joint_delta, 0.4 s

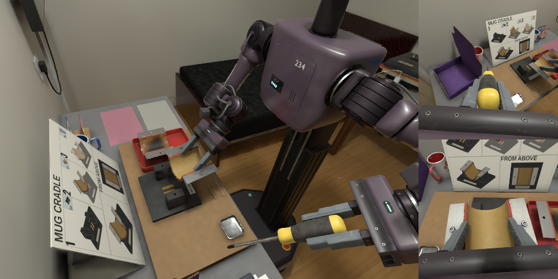R joints 19 12 -42 123 -61 -97 -83, 450 10 178, 71 8 -70, 12 -99 0, 72. L joints 120 113 -83 121 -75 25 -102, 414 405 389, 67 -42 -62, -53 -85 0, 29. Torso joints 782. Base. Camera 666 485 735, -37 -64 -67, -90 44 8

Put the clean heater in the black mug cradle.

R572590370466503515697508 L500501500500500500499471 B500500500
